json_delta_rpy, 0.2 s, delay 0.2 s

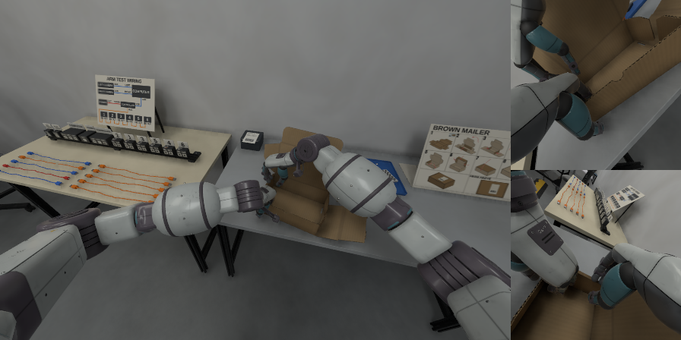R 764 75 100, 8 3 -100, 35 94 5, 25, tips 21 35 153, 30 79 154, 6 81 154. L 658 98 24, 7 12 -99, -96 27 -4, 27, tips 21 -34 153, 30 -83 155, 6 -81 154. Base. Camera 194 19 656, 73 18 -66, 24 -97 0

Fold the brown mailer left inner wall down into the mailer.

{"right": {"grip": 0.26}, "left": {"position": {"x": 0.5, "y": -5.8, "z": 28.5}, "grip": 0.33, "index": {"index_x": -0.3, "index_y": -1.1, "index_z": 0.0}}}
